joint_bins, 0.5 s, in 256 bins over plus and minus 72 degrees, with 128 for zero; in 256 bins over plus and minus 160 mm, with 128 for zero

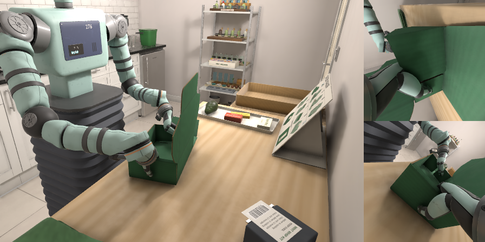R joints 35 22 -20 63 106 -103 -54, 467 -152 30, -1 9 -100, -17 98 9, 4, tips 13 34 102, 17 50 104, 3 51 104. L joints 1 14 -26 105 29 -42 -61, 446 102 46, 79 15 -59, -19 98 -1, 0, tips 11 -29 104, 17 -39 104, 3 -41 105. Torso joints 380. Base. Camera 855 -722 528, -40 82 -41, 89 45 2

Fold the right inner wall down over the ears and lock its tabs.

128 127 128 124 126 130 124 0 127 124 130 128 129 128 128 128 128 128 128 128 128 128 128 128 0 128 128 128 128 128 128 128 128 128 128 128 128 128
